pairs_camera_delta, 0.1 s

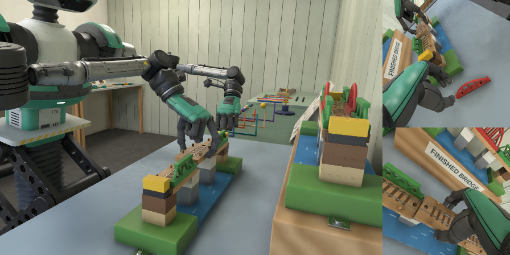R 13 53 678, -1 97 22, 91 10 -40, 53, tips 15 12 124, 24 80 125, 6 81 125, -10 43 56, -22 42 51. L 109 27 969, -2 97 24, 34 -22 91, 26, tips 15 -27 125, 24 -67 126, 6 -67 125, -10 -40 66, -21 -39 60. Base. Camera 331, 2 -97 -23

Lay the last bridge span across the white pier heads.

R: position x=+0 y=+7 z=+2 rotation rx=-0.2 ry=+0.0 rz=+0.1 grip=-15 thumb thumb_x=+1 thumb_y=+14 thumb_z=-1 index index_x=-1 index_y=-7 index_z=+0 middle middle_x=+0 middle_y=-6 middle_z=-1 ring ring_x=+0 ring_y=+0 ring_z=+0 little little_x=+0 little_y=+0 little_z=+0 | L: position x=+0 y=+0 z=+0 thumb thumb_x=+0 thumb_y=+0 thumb_z=+0 index index_x=+0 index_y=+0 index_z=+0 middle middle_x=+0 middle_y=+0 middle_z=+0 ring ring_x=+0 ring_y=-1 ring_z=+0 little little_x=+0 little_y=+0 little_z=+0 | base forward=+0 left=+0 turn_left=+0.0
